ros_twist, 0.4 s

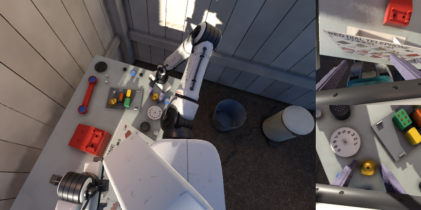R 147 -512 17, 22 20 -96, 67 -74 0, 70. L 303 -33 318, 0 0 -100, 0 -100 0, 128. Base. Camera 103 -60 1058, 2 -36 -93, -100 -3 -1

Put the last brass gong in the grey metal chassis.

right_twist: {linear: {x: 0.000, y: -0.001, z: -0.001}, angular: {x: 0.00, y: 0.00, z: -0.01}}
right_gripper: {position: 0.038}
left_twist: {linear: {x: 0.000, y: 0.000, z: 0.000}, angular: {x: 0.00, y: 0.00, z: 0.00}}
left_gripper: {position: 0.128}
cmd_vel: {linear: {x: 0.000, y: 0.000}, angular: {z: 0.000}}
